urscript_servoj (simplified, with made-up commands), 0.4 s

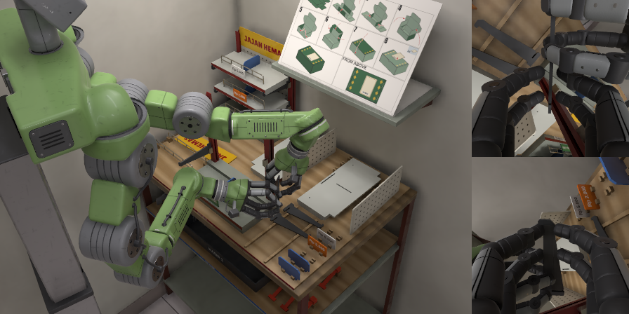R joints -42 -36 45 84 83 92 52, 480 -148 1016, 79 -51 -33, -31 13 -94, 8, tips 19 -13 145, 18 11 144, -18 15 145, -18 -15 146. L joints -36 57 9 26 118 145 123, 522 -96 1021, -24 25 -94, -78 52 34, 13, tips 19 15 146, 18 -15 146, -18 -15 146, -18 15 146. Torso joints 830. Base. Camera -83 -1019 2062, 35 68 -64, 86 -50 -6
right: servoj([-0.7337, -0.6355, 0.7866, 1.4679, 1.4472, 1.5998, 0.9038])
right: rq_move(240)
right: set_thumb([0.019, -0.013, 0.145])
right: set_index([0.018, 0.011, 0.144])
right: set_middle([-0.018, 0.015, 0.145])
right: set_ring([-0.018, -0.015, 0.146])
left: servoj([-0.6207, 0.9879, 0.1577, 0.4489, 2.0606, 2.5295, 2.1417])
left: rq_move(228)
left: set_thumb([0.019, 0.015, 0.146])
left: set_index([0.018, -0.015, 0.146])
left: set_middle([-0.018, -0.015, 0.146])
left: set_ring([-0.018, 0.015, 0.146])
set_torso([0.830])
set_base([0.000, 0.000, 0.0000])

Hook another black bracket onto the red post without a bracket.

right: servoj([-0.7338, -0.6358, 0.7864, 1.4683, 1.4471, 1.5996, 0.9047])
right: rq_move(255)
right: set_thumb([0.019, 0.009, 0.133])
right: set_index([0.018, -0.018, 0.127])
right: set_middle([-0.018, -0.019, 0.126])
right: set_ring([-0.018, 0.020, 0.125])
left: servoj([-0.6209, 0.9810, 0.1654, 0.4503, 2.0561, 2.5346, 2.1370])
left: rq_move(239)
left: set_thumb([0.019, 0.011, 0.146])
left: set_index([0.018, -0.012, 0.146])
left: set_middle([-0.018, -0.012, 0.146])
left: set_ring([-0.018, 0.012, 0.146])
set_base([0.000, 0.000, -0.0001])
